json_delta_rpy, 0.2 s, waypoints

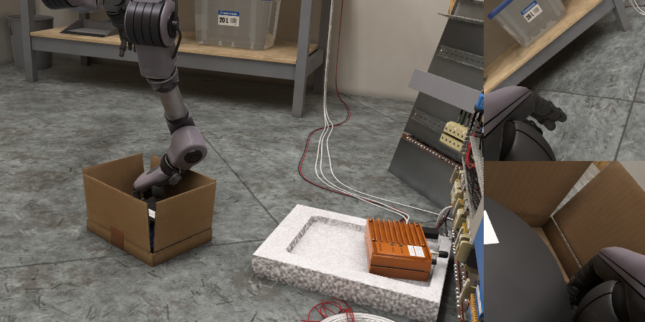R 53 -164 27, 14 0 -99, -9 100 -1, 6, tips 15 38 124, 21 59 126, 5 60 125, -12 43 55, -28 40 50. L 618 187 327, 0 0 -100, -100 0 0, 96, tips 15 12 123, 26 -105 124, 5 -106 125, -16 -106 122, -40 -102 103. Base. Camera -1162 -755 662, 90 27 -34, 30 -95 5

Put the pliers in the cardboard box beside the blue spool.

{"right": {"position": {"x": -0.9, "y": 0.0, "z": -4.0}, "rotation": {"roll": -0.3, "pitch": 0.0, "yaw": 0.2}, "grip": 0.00, "thumb": {"thumb_x": 5.9, "thumb_y": 37.4, "thumb_z": -21.0}, "index": {"index_x": -1.9, "index_y": -26.2, "index_z": -13.5}, "middle": {"middle_x": 0.0, "middle_y": -17.9, "middle_z": -10.3}, "ring": {"ring_x": 0.1, "ring_y": 0.0, "ring_z": -0.1}, "little": {"little_x": 0.4, "little_y": -0.8, "little_z": 0.9}}, "left": {"position": {"x": -0.3, "y": -0.4, "z": -0.4}}, "base": {"forward": 0.1, "left": -0.3, "turn_left": 0.0}}
